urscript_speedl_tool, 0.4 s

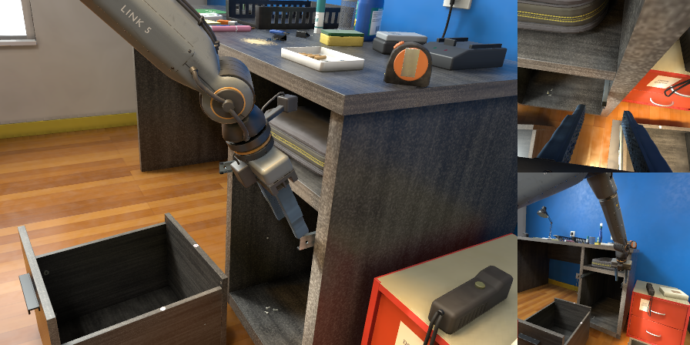R 76 399 671, 41 88 22, 46 0 -89, 55. Camera 927, 2 42 91, 100 -5 0

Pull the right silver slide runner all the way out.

speedl(in_tool([-0.003, 0.003, 0.116, 0.01, 0.01, 0.01]), a=5)
rq_move(188)
